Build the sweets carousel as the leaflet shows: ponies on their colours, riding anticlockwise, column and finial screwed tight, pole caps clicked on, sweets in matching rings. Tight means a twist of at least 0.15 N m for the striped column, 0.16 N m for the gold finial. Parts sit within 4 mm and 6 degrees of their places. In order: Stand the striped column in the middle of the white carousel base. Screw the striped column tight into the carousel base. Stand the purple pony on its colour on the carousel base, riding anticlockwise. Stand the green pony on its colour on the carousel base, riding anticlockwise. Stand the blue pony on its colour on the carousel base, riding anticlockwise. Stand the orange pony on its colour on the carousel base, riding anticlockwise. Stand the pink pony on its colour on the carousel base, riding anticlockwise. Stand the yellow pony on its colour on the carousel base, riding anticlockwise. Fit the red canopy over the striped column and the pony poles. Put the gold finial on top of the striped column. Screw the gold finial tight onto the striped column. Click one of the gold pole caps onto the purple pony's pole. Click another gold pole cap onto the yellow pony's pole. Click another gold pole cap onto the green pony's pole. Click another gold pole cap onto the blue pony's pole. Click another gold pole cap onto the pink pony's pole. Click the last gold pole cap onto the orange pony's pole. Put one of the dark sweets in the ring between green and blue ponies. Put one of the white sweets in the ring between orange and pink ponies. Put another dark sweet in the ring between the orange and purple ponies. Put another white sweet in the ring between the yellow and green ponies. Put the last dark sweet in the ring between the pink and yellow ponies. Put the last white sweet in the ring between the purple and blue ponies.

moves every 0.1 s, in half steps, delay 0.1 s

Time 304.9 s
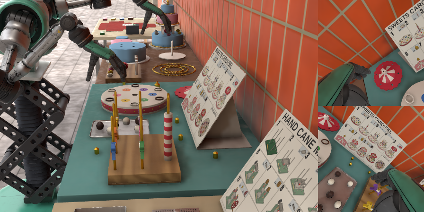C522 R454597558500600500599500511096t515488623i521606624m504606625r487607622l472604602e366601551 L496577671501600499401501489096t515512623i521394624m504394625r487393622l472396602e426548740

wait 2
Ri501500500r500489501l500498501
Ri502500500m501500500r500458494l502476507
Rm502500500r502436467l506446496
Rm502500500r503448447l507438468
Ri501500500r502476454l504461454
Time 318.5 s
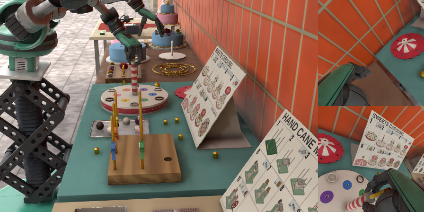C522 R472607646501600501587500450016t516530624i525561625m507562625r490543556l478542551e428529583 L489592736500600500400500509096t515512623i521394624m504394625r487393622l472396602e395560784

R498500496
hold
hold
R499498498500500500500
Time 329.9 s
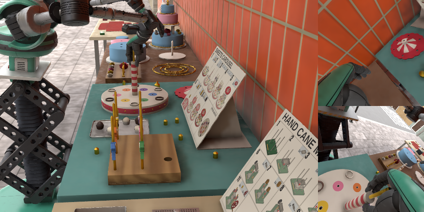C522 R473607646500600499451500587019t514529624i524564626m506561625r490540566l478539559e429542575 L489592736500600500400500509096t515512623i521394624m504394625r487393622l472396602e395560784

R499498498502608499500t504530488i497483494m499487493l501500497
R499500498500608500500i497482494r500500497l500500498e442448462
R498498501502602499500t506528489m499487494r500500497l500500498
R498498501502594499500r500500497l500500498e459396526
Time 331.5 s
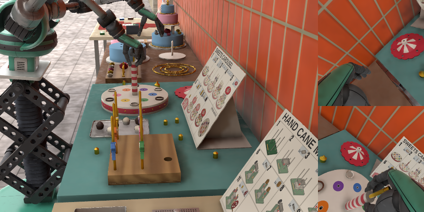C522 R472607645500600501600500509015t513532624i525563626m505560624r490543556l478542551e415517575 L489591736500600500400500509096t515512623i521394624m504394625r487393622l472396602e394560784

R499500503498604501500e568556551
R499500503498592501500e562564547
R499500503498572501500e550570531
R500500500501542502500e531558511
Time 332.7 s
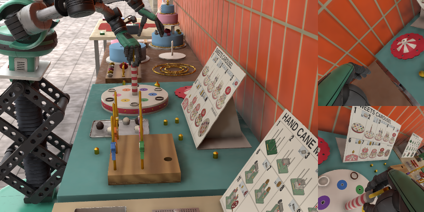C522 R472607646500600500572500431017t513530625i525564626m505560625r490543556l478542551e432536584 L489592736500600500400500509096t515512623i521394624m504394625r487393622l472396602e394560784

R502500499500440500500t500498500i500502500m500503500
R502498499500414500500t500497500i500503500m500504500e457492431
R502498499500398500500t501495500i500505500m501508500r500498504l501498502
R501498497500394500500i499503499r500499504l501498505e439492424
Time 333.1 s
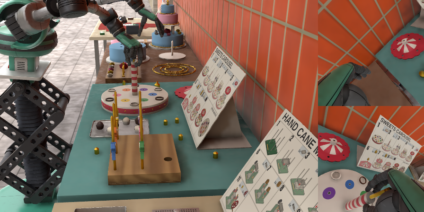C522 R472608646500600500592500462022t513527625i525566626m505563625r490543556l478542551e427535576 L489592736500600500400500509096t515512623i521394624m504394625r487393622l472396602e394560784

R499500498500394500500t502498500m501504501r500498507l500499504
R500498500502392499500t501500500l500499503
R501500502502400499500r500500504e460510456
R504498500502412499500r500500502l500500502e472486480
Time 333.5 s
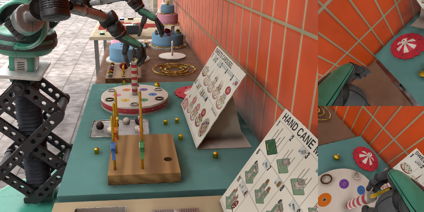C522 R472608646499600500591501542030t515524625i524569625m506569626r490540563l478540556e416536562 L489592736500600500400500509096t515512623i521394624m504394625r487393622l472396602e394560784

R504498500502422499500r500500502l500500502
R503496501502424499500r500500502
R500498500503424501500r500500502l501500502
R500498500501420502500
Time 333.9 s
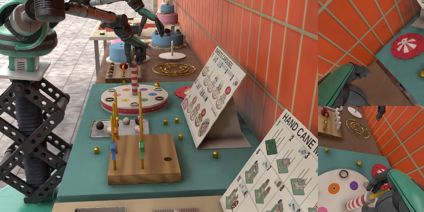C522 R473607646500600500555500583030t515524625i524569625m506569626r490541565l478539558e413536559 L489592736500600500400500509096t515512623i521394624m504394625r487393622l472396602e394560784

R502500499501412502500
R501500502500402500500l500500501e544518536
R499500503502396499500e551502552
R500498504502394499500
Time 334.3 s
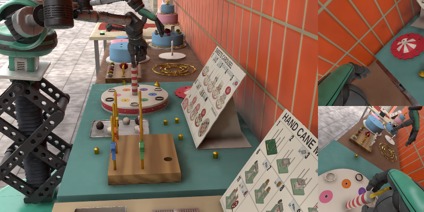C522 R473608645500600499506501600030t515524625i524569625m506569626r490541566l479539559e419543562 L489592736500600500400500509096t515512623i521394624m504394625r487393622l472396602e394560784

R499498503500392500500
R498500501498394501500
R500500500498406501500e547504580
R500500500498422501500
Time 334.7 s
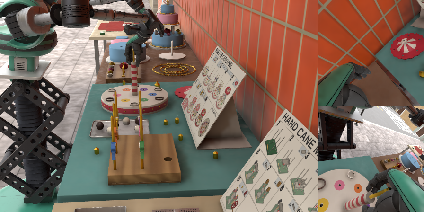C522 R473607646500600501431500572030t515524625i524569625m506569626r490541566l478539560e430544575 L489592736500600500400500509096t515512623i521394624m504394625r487393622l472396602e394560784

R500500500498454501500e520492546
hold
hold
R497498499499498498500
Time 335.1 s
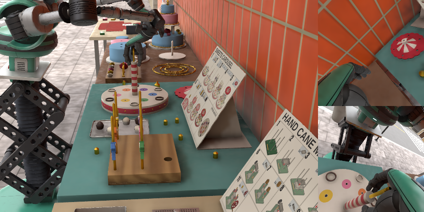C522 R473607646500600501414499551030t515524625i524569625m506569626r490541566l478539560e434543585 L489592736500600500400500509096t515512623i521394624m504394625r487393622l472396602e395560784

hold
hold
R500500500500502500500t500506500i500496501m500494500
R500500500500504500500
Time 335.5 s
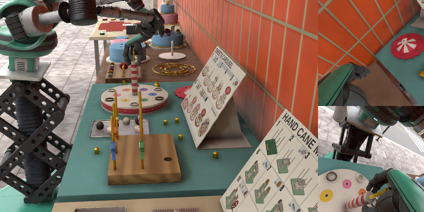C522 R473607646500600500413500550030t515524625i524569625m506569626r490541566l478539560e434543585 L489592736500600500400500509096t515512623i521394624m504394625r487393622l472396602e395560784

R500500500500506500500t500506500i500496500m500494500
R500500500500510500500t500502500i500493500m500494500
R500500500501520502500t500500499i500493500m500494500
R499498498501536502500t501506498i500497499m500497498
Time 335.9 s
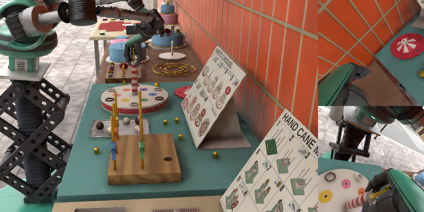C522 R473607646500600500416500555020t515528625i524564626m506562626r490541566l478539560e434543584 L489592736500600500400500509096t515512623i521394624m504394625r487393622l472396602e395560784

R499500498500564500500t502519494i498494497m500494496r500500498l501500498
R501500497500590500500t504529490i498490495m500489494r500500497
R499498498500606500500t504531488i497486495m499487494l501500497
R499498498500608500500r500500497
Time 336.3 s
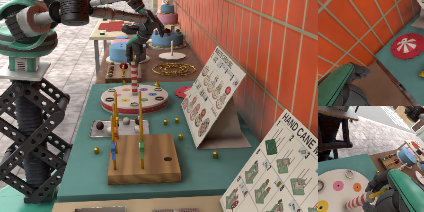C522 R473608646500600500451500587016t514531624i524564625m506561625r490541564l479539558e429542575 L489592736500600500400500509096t515512623i521394624m504394625r487393622l472396602e395560784

R497500499502608499500r500500497l501500498
R497500499502608499500t505528489i498485495l500500498
R498500501502602499500r500500497l500500498
R499500503500594500500e462396527
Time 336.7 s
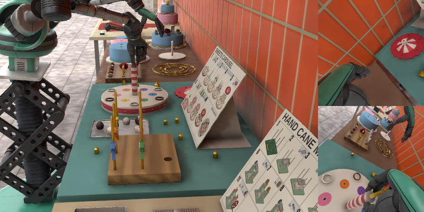C522 R473608646500600500514500599016t514532624i524564625m505561625r490540562l479539556e417536563 L489592736500600500400500509096t515512623i521394624m504394625r487393622l472396602e395560784

R499500503500578500500m501488494r500501497l500501498
R498498501499560498500
R500500500499546498500e479414579
R498500501498542501500r500501498l500501498e487450551
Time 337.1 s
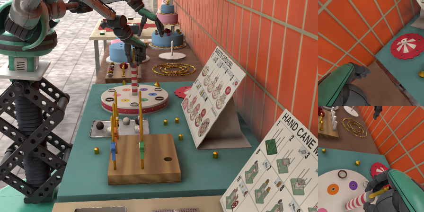C522 R472608646500600501567500574016t514532624i525563625m506561625r490541558l479540553e411515572 L489592736500600500400500509096t515512623i521394624m504394625r487393622l472396602e394560784

R498500501498540501500e494480522
R498500501500546500500e502498506
R498500501500560500500t506528489r499501499l500501499e513522486
R498500501500574500500e527542477
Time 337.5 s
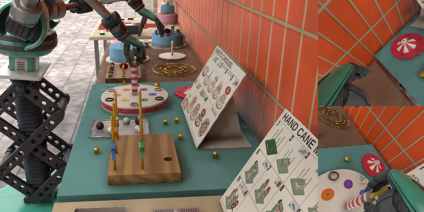C522 R472608645499600501586500551016t513532624i525563625m506561625r490542557l478541551e409509578 L489592736500600500400500509096t515512623i521394624m504394625r487393622l472396602e395560784

R498500501499586498500e544552485
R499500503497596499500e560558507
R499500503498606501500e572564526
R498500501498608501500e572560545
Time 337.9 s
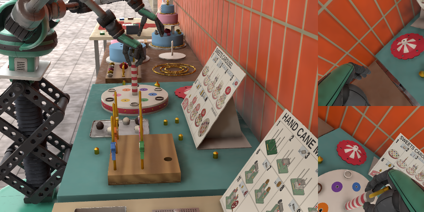C522 R472608646500600501600500493016t514532624i525563625m506561625r489543556l478542551e417518575 L489592736500600500400500509096t515512623i521394624m504394625r487393622l472396602e394560784

R498500501500600500500e563554551
R499500503498586501500t506528488i496484494e559572540
R498500501499560503500e543568525
R500500500499530503500
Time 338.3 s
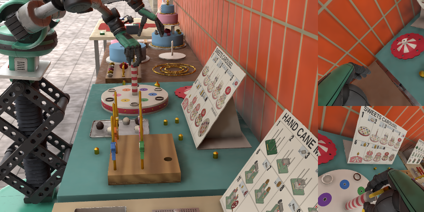C522 R472608646501600501579500438016t514532624i525564625m506561625r489543556l478542551e429530583 L489592736500600500400500509096t515512623i521394624m504394625r487393622l472396602e394560784

hold
hold
R500500500500496500500t504520493i498488496m499491496
R500500500500490500500t501506499i499496499m500497499
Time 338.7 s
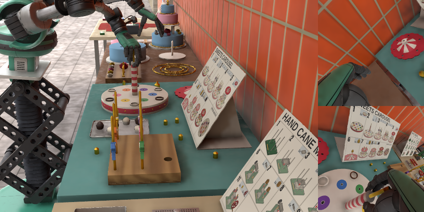C522 R472608646500600500570500429016t515532624i524564625m506561625r489543556l478542551e432535585 L489592736500600500400500509096t515512623i521394624m504394625r487393622l472396602e394560784

R500498500500476500500t500499500i500501500m500501500
R499500498500460500500t500499500i500501500m501502500e485506465
R502500499500432500500t499498500i500502500m500502500
R502500499500410500500t499498500i500502500m500503500e454490428
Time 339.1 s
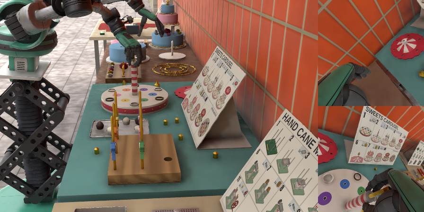C522 R472608646500600500583500444020t515529624i524566626m506563625r489543556l478542551e430535581 L489592736500600500400500509096t515512623i521394624m504394625r487393622l472396602e394560784

R502498499500396500500t500495500i500505500m500506500r500499502l500499501
R500498500502394499500t500495500i500503500m500506500l501498503e439496424
R499500498502392499500t500497500i500501500m500504500r500498506l501498506
R502498499502394499500r500499504l501499504
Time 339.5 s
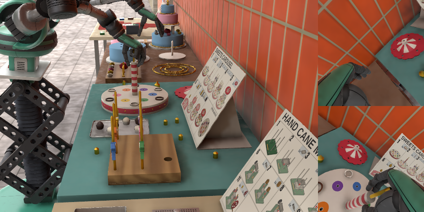C522 R472608646499600500599501512030t515524624i524570626m506569625r490542558l478541553e421535567 L489592736500600500400500509096t515512623i521394624m504394625r487393622l472396602e394560784

R502500499502404499500e463502466
R503498501502416499500r500500502l500500502e477484488
R503496501502422499500
R503498501502424499500t500501500r500500502
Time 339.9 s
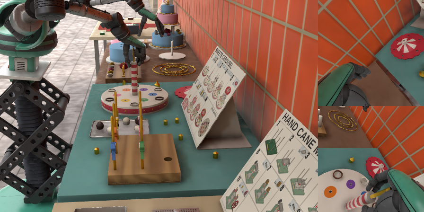C522 R472608646500600500572500569030t515524624i524569626m506569625r490541562l478540557e413535559 L489592736500600500400500509096t515512623i521394624m504394625r487393622l472396602e394560784

R502500499502424499500r500500502l500500502
R502500499501420502500r500500502
R502500499501410502500r500500502
R501500502500400500500l501499501e546512541
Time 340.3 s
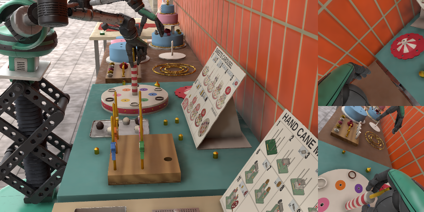C522 R473607646500600500526500596029t515525624i524569626m506569625r490541565l478540559e415541559 L489592736500600500400500509096t515512623i521394624m504394625r487393622l472396602e395560784

R499500503500394500500
R500498504500392500500
R499500503500392500500
R500500500500396500500e553504582
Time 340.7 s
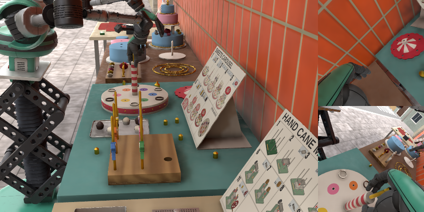C522 R473608646500600500465500593029t515525624i524569626m506569625r490540566l479539560e425544569 L489592736500600500400500509096t515512623i521394624m504394625r487393622l472396602e395560784

R500500500498410501500e540492578
R498498501498432501500
R498500501498462501500
R499500498
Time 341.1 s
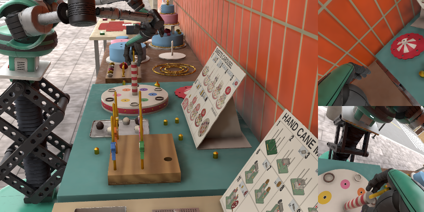C522 R473607646500600501415499553029t515525624i524569626m506569625r490540566l479539560e434544583 L489592736500600500400500509096t515512623i521394624m504394625r487393622l472396602e394560784

hold
hold
Rt500502500i500497500m500499500
R500500500499502498500t500505500i500494500m500495500
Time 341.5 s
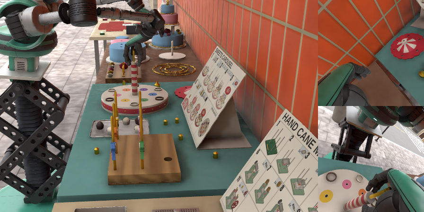C522 R473608646499600501414499551029t515525624i524569626m506569625r490540566l479539560e434544584 L489592736500600500400500509096t515512623i521394624m504394625r487393622l472396602e394560784

R500500500499506498500i500494500
R499500498500510500500t500505500i500494500m500495500
R499498498500520500500t500499500i500498499m500495500
R499500498500536500500m500495500
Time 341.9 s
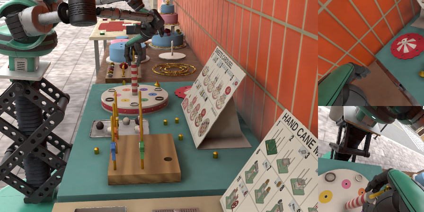C522 R473608646500600501416500554021t515528625i524564626m506564625r490540566l479539560e434544583 L489592736500600500400500509096t515512623i521394624m504394625r487393622l472396602e394560784

R499500498500564500500t501501500i499497499m501500500
R501500497500590500500t501513497i498492498m500496498r500500499l500500499
R501498497500606500500t503524492i498487496m500491495r500500497l501500497
R501498497502610499500t504530488i497483494m499485493e440470432
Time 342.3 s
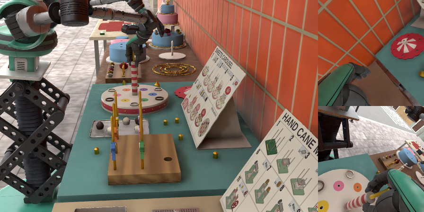C522 R473608646500600500443500582019t515529625i524563625m507563626r490540566l479539560e429543574 L489592736500600500400500509096t515512623i521394624m504394625r487393622l472396602e394560784

R499498498502610499500r500500497
R499498498502608499500t504527489i497483494r500500497l501500497
R500498500502602499500
R500498500502594499500r500500497
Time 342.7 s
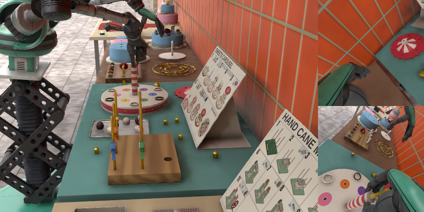C522 R472608646500600499514501599016t514531624i524563625m506562625r490540562l479539556e417535563 L489592736500600500400500509096t515512623i521394624m504394625r487393622l472396602e394560784

R500498500502578499500r500501497l500500498e468382562
R500498500500560500500
R501498497498546501500e479412579
R499498498498540501500t505528489m499487494r500501498l500501498
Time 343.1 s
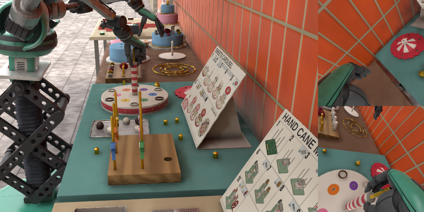C522 R472608646500600501567500574016t514531624i525562625m507562625r490541558l479539553e411515572 L489592736500600500400500509096t515512623i521394624m504394625r487393622l472396602e395560784

R499498498500540500500e495482518
R499500498500546500500e502502499
R499500498500560500500t506528489r500501499l500501499e514524481
R499500498500576500500e526542476
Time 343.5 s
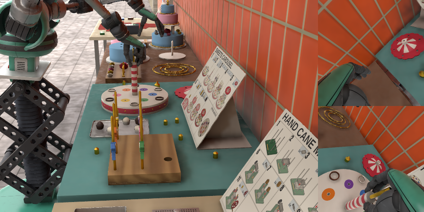C522 R472608646499600500585500552016t514531624i525562625m506562625r490542557l479540552e409509578 L489592736500600500400500509096t515512623i521394624m504394625r487393622l472396602e395560784

R497500499500590500500e542554482
R497500499500600500500e558560503
R497500499500604500500e569564523
R497498499500608500500e569558544
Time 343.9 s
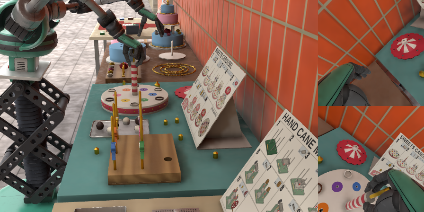C522 R472608646500600501600500492016t515531624i525562625m506562625r490542556l478541551e417519575 L489592736500600500400500509096t515512623i521394624m504394625r487393622l472396602e395560784

R496498500500600500500e562552552
R496498500498586501500e556566544
R496498500498558501500e541564524
R497500497498528501500i496482493r499501499l500501500
